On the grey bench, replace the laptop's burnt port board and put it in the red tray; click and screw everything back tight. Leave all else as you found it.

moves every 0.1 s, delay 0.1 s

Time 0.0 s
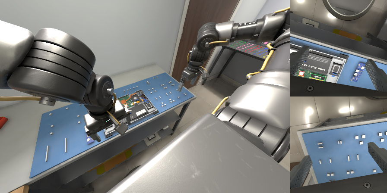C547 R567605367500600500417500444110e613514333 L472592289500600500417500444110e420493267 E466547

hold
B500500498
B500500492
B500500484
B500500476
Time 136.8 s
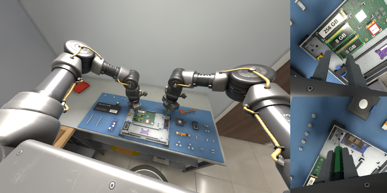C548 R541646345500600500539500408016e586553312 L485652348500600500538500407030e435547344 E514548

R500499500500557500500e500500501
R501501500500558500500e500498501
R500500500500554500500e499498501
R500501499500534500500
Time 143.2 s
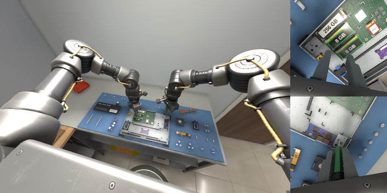C548 R541647345500600500447500585016e580541313 L485651348500600500538500407030e435546345 E514548

hold
R500503500500497500500
hold
hold
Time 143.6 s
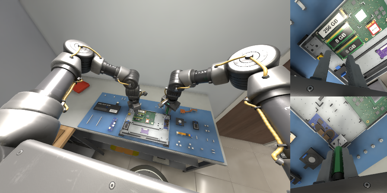C548 R541647345500600500426500567016e579539313 L485651348500600500538500407030e435546345 E514548

R500499500500504500500
R500495500500510500500
R500494500500518501500
R500496499500526501500
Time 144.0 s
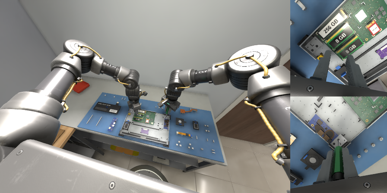C548 R541646345500600500430500572016e579539312 L485651348500600500538500407030e435546344 E514548

R500497499500537500500
R501497500500546500500
R501498501500551500500
R502499500500553500500
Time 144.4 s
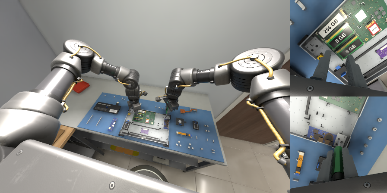C548 R541644345500600500474500597016e582541312 L485651348500600500538500407030e435546345 E514548

R502499500500554500500
R502499499500554500500
R502499499500554500500
R502499499500555500500
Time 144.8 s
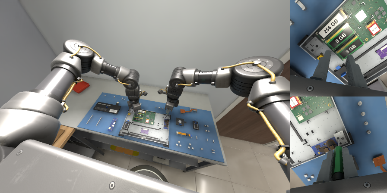C548 R542644345500600500558500582016e587549312 L485651348500600500538500407030e435546344 E514548

R502499500499554500500e503505500
R502500500499555500500e501500500 Le501499500
R502500499500554500500e502497500
R503500499500554499500
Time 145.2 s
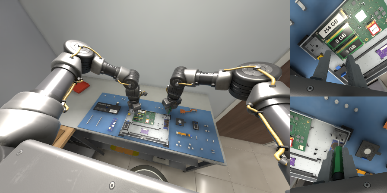C548 R543644345499600500597501526016e588550312 L485652348500600500538500407030e435546344 E514548

R503499499500555500500
R502501499500555500500e502500500
R503500500500554500500e500491500
R502499499500555500500
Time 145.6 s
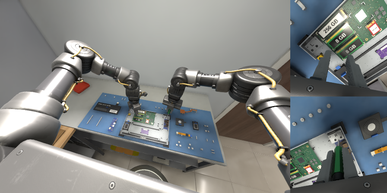C548 R544645344500600500581500442016e589551311 L484652348500600500538500407030e435546344 E514548

R502500498500555500500e503500499
R502501499500554500500e501498500
R502500500500554500500e500498499
R502500499499555500500e502502500
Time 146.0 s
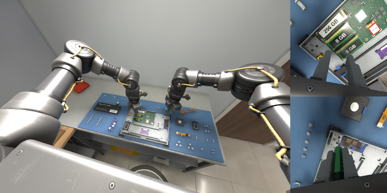C548 R545645344500600501526501403016e590551311 L485652348500600500538500407030e435546345 E514548

R502501499499555500500e502504500
R501503499500553500500e501502500
R501503500500549500500
R500504499500541500500e500502501
